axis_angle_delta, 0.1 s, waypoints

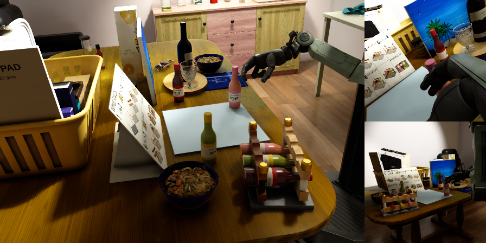R 400 -256 167, 77 38 -51, 41 -91 -6, 66, tips 19 14 149, 31 99 150, 9 99 150, -13 49 79. Base. Camera 1233 747 666, -39 -79 -47, -88 47 -6

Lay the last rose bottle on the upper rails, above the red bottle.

position: -2.3 -4.4 -2.0; rotation: 0.14 -0.83 -0.54 9.2; gripper: 6.5; thumb: 0.0 0.0 0.0; index: 0.0 0.0 0.0; middle: 0.0 0.0 0.0; ring: 0.0 0.0 -0.1
base: 0.0 0.0 0.0
